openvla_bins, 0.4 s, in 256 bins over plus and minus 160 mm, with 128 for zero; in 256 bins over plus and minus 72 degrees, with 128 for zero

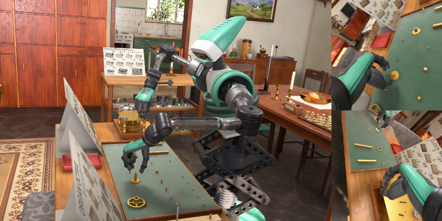R -103 24 1626, -8 95 29, -41 23 -88, 30, tips 15 24 124, 23 69 126, 6 69 125, -10 40 66, -21 39 60. L -108 209 1178, -7 96 28, 88 19 -43, 30, tips 15 -24 124, 24 -69 125, 6 -69 125, -10 -40 66, -22 -39 60. Base. Camera 595, 8 -96 -27

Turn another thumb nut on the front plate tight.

128 128 128 132 66 110 80 128 128 128 128 128 128 128 128 128 128 128 128 128 128 128 128 128 128 128 128 128 80 128 128 128 128 128 128 128 128 128 128 128 128 128 128 128 128 128 128
